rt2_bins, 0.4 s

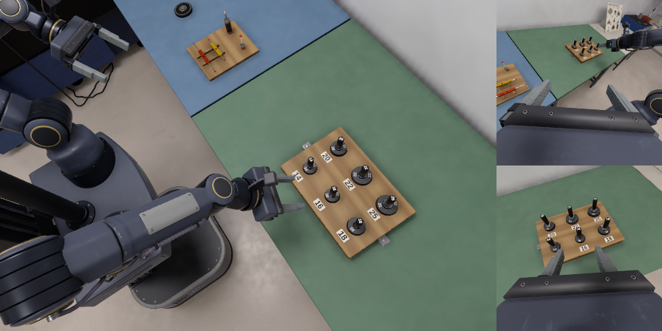R 494 -330 161, 70 -21 -68, -29 -96 0, 60. L 307 154 311, 53 -69 -49, -70 -68 22, 110. Base. Camera 364 -525 925, 10 38 -92, 83 -53 -13

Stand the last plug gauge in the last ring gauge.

1 128 128 128 128 128 128 116 128 128 128 128 128 128 0 128 128 128
